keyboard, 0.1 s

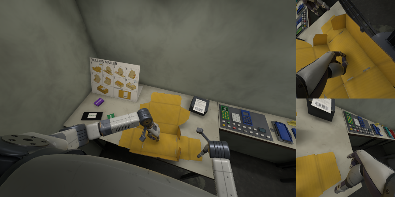R 335 716 170, -18 98 -10, 85 21 49, 72, tips 15 -12 123, 16 106 124, 6 44 75, -10 40 66, -22 39 60. L 6 746 270, -36 93 5, -92 -36 15, 0, tips 32 -78 95, 29 -110 121, 5 -40 64, -10 -38 58, -22 -38 54. Head 18 52. Camera 1641, 0 79 62, 100 0 0

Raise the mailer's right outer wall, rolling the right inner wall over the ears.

R> f1 x1 thumb 0 3 0 index 0 -2 0
